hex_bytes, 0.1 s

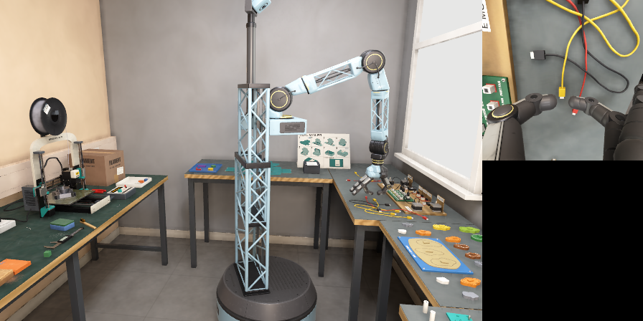R 766 594 1806, 0 100 0, -100 0 9, 19, tips 0 -22 158, 30 125 157, 0 20 160, -30 125 157. Base. Camera 635, 0 21 98, 100 0 0

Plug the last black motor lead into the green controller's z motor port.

7FF80081E800800800E0B800800800800800800800800800800800800800800800
